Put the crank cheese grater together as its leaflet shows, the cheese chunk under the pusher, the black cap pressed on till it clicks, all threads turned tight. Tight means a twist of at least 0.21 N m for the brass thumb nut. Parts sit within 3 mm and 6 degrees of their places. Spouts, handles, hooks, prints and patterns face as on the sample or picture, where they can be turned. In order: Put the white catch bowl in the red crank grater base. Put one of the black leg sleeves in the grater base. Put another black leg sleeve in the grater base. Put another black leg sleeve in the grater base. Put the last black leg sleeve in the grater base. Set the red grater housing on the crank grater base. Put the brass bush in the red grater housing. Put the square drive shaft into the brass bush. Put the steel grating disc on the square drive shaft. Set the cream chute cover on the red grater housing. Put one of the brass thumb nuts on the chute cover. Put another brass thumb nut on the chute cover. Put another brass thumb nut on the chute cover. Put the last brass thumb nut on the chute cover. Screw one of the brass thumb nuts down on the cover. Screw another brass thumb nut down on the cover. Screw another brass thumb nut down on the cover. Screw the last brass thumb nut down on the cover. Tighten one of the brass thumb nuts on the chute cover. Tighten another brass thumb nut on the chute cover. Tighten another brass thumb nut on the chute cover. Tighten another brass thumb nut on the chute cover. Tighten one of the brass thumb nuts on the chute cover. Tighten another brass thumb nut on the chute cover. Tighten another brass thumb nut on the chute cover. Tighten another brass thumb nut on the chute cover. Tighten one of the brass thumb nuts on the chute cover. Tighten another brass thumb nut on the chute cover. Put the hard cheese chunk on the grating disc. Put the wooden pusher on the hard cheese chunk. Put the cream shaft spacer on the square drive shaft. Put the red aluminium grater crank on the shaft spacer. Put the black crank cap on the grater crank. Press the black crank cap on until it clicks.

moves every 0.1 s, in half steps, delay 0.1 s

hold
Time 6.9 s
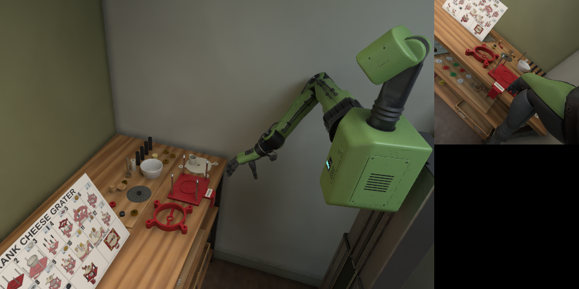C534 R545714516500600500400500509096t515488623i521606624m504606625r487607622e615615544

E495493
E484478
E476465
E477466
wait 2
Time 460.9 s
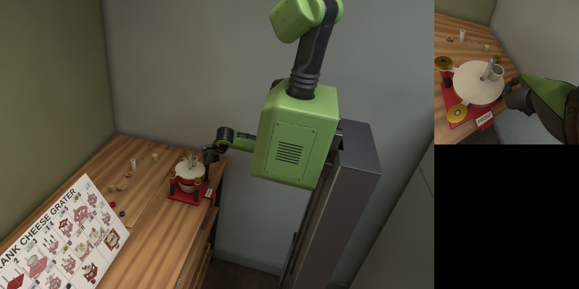C534 R510708519505599487470514594000t533578595i531608622m505540564r490538559e590663497

R498500515500508500500i499510496
R501500514500510500500i498508497
R502500513500512500500i497502499
R501500510500510500500i498501500
R504500509500510500500i498499500
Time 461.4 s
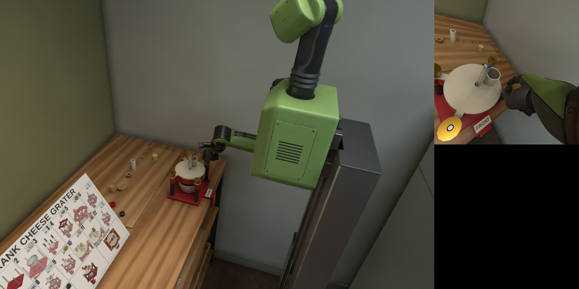C534 R509708522504599487478514597000t533578595i530618618m505540564r490538559e587663499

R505500508500510500500i498498501
R506500506500510500500i499494502
R509500505500508500500i501496502
R510500504500506500500i501496502
R512498500500506500500i500496502
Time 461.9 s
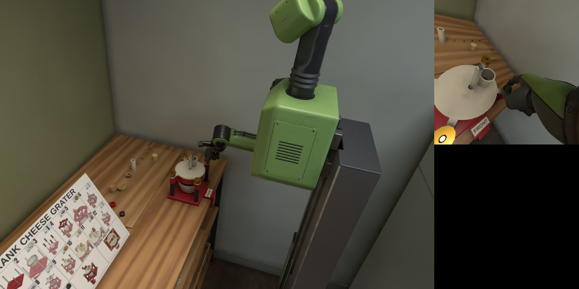C534 R511709523503599487486514598000t533578595i530615619m505540564r490538559e588663500

Ri499494502
Ri498493503
R501500498i498493503
Ri499492503
Ri499492503
hold
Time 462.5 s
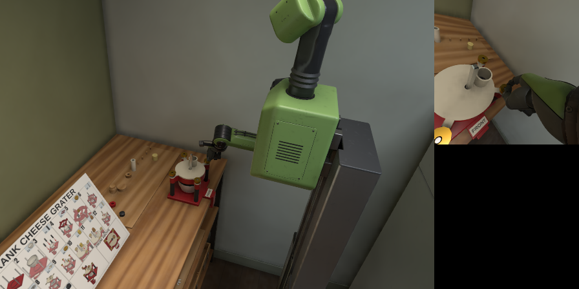C534 R512708524503599487488513598000t533578595i528612621m505540564r490538559e588662500

Ri500492503
hold
R500500496i500492503
R504500493i500491503
R508500491500500500500
R511500490
R512500488500498500500
R511500486500494500500i499491502
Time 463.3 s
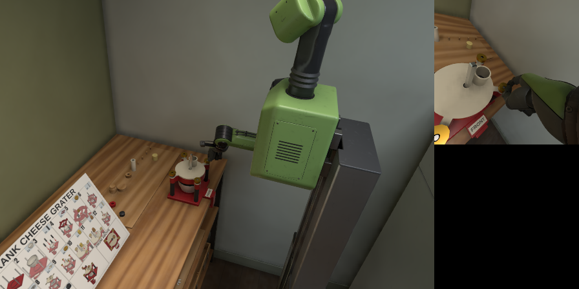C534 R514708523503599487488513598000t533578595i529611621m505540564r490538559e591661500

R509500485500492500500i500491502
R505498484500490500500
R502498485500490500500i502496501
R501498487499490502500i502498501
R500500488499488502500i502501500
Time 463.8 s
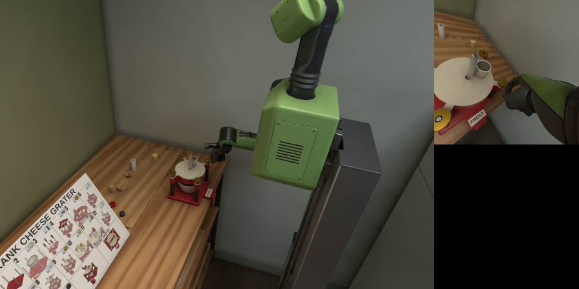C534 R516708520504599487482514597000t533578595i527602623m505540564r490538559e594660500

R499500490500488500500i502502500
R497500489500488500500i502502500
R495500490500490500500i502503499
R491500492500490500500i502502499
R489500495500492500500i501503499
